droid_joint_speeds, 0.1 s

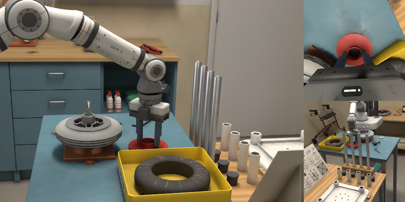R joints -16 55 64 0 60 143, 724 195 47, 0 1 -100, 80 -60 0, 47. Torso joints 489. Base. Camera 511 -932 534, 18 94 -30, 98 -18 4

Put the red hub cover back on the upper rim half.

[-0.02, -0.37, 0.04, 0.00, 0.32, 0.03, 0.67, -0.001, 0.000, 0.000, 0.00]
